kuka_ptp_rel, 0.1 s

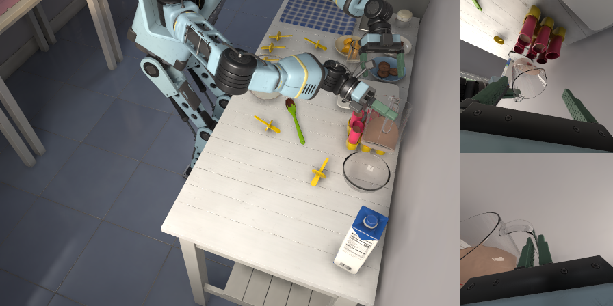R joints 116 41 -108 85 2 -62 51, 758 -333 243, 93 -33 -14, -9 -58 81, 10. L joints 102 -2 -66 41 96 -46 146, 712 -120 210, 34 -78 -53, 89 45 -9, 110. Torso joints 419. Base. Camera 614 -1196 1057, -23 56 -79, 93 36 -1

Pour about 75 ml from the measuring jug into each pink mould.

R: PTP_REL {A1 -0.07, A2 -0.64, A3 0.08, A4 -0.63, A5 0.46, A6 -0.75, A7 -0.29}
R: GRIP(0.0)
L: PTP_REL {A1 0.00, A2 -0.04, A3 0.03, A4 -0.10, A5 0.03, A6 -0.02, A7 -0.08}
